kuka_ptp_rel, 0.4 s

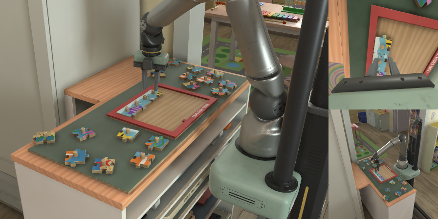R joints -54 20 -62 118 22 54 54, 454 9 70, 1 0 -100, -96 -28 -1, 30. Torso joints 373. Base. Camera -223 1082 643, 44 -77 -46, -86 -51 3

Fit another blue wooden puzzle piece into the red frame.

PTP_REL {A1 -16.15, A2 -2.83, A3 -1.01, A4 2.10, A5 -2.83, A6 -0.97, A7 16.26}
